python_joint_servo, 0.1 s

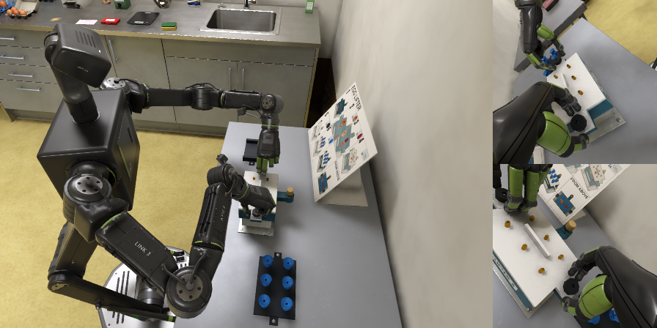R joints 68 46 -72 124 45 -85 66, 460 -137 119, -1 -1 -100, 99 12 -1, 34, tips 15 22 124, 24 71 126, 6 71 125, -10 41 59, -22 41 53. L joints 68 23 -58 71 96 -87 -62, 516 60 118, 0 0 -100, 26 97 0, 37, tips 15 -20 124, 24 -73 125, 7 -72 125, -10 -40 66, -21 -39 59. Torso joints 451. Base. Camera 333 -746 938, 11 71 -70, 99 -14 1
right.servo_j([1.193, 0.806, -1.253, 2.159, 0.787, -1.488, 1.146])
right.gripper.move(0.034)
right.move_thumb(0.015, 0.022, 0.124)
right.move_index(0.024, 0.071, 0.126)
right.move_middle(0.006, 0.071, 0.125)
right.move_ring(-0.010, 0.041, 0.059)
right.move_little(-0.022, 0.041, 0.053)
left.servo_j([1.195, 0.395, -1.005, 1.247, 1.674, -1.527, -1.084])
left.gripper.move(0.037)
left.move_thumb(0.015, -0.020, 0.124)
left.move_index(0.024, -0.073, 0.125)
left.move_middle(0.007, -0.072, 0.125)
left.move_ring(-0.010, -0.040, 0.066)
left.move_little(-0.021, -0.039, 0.059)
torso.move(0.451)
base.move(0.000, 0.000, 0.000)

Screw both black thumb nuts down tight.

right.servo_j([1.188, 0.904, -1.235, 2.114, 0.977, -1.208, 0.707])
right.gripper.move(0.035)
right.move_index(0.024, 0.073, 0.126)
right.move_ring(-0.010, 0.041, 0.064)
right.move_little(-0.021, 0.040, 0.057)
left.servo_j([1.194, 0.395, -1.007, 1.246, 1.671, -1.526, -1.085])
left.gripper.move(0.038)
left.move_thumb(0.015, -0.021, 0.125)
left.move_index(0.024, -0.073, 0.126)
left.move_middle(0.007, -0.073, 0.125)
